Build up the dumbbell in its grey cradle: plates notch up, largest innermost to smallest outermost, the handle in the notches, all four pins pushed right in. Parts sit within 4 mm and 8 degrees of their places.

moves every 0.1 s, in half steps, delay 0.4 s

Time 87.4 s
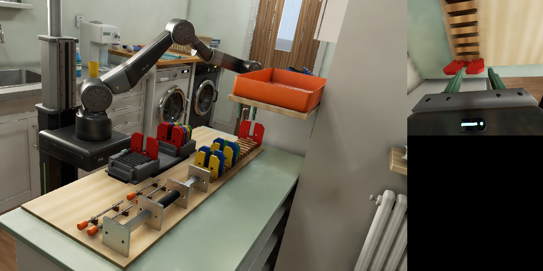C520 R566606618508600495413510549060e476517599

R499522496501500497500
R500532496
R501534497
R501532497
R497524499500500500480
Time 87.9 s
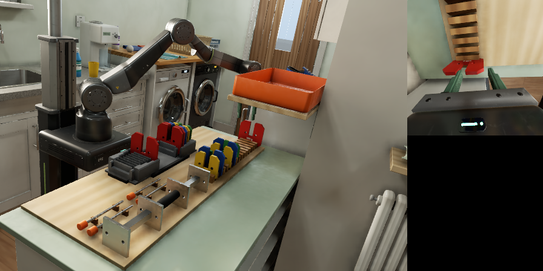C520 R566608618509600495413510549060e477517599

R488512502
R482502509
R486496508
hold
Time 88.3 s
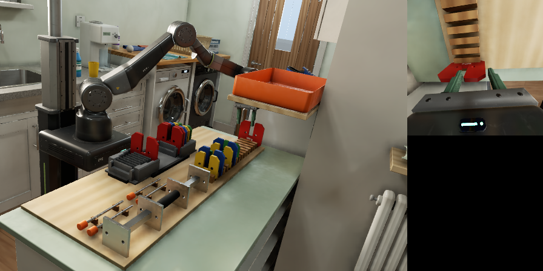C520 R567616617509599495413510549060e479520600

R497498499
hold
hold
hold
